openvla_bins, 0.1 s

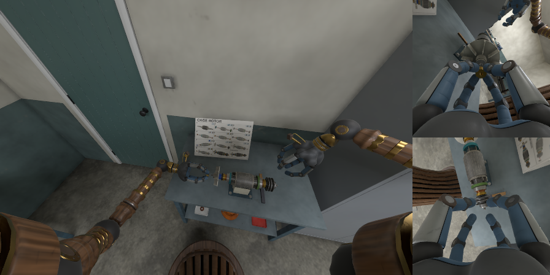R 398 147 701, -42 62 66, 85 3 52, 42, tips 0 -31 179, 30 0 179, 0 30 179, -31 0 179. L -1 232 857, 98 18 -9, 9 -79 -61, 20, tips 0 20 178, 21 1 178, 0 -20 178, -19 0 177. Base. Head 0 46. Camera 896, 0 -69 -72

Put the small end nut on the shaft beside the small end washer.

128 128 128 128 128 128 55 128 128 128 128 128 128 128 128 128 128 128 128 130 128 128 126 130 125 7 128 128 128 128 128 128 128 128 128 128 128 128 128 128 128 128 128
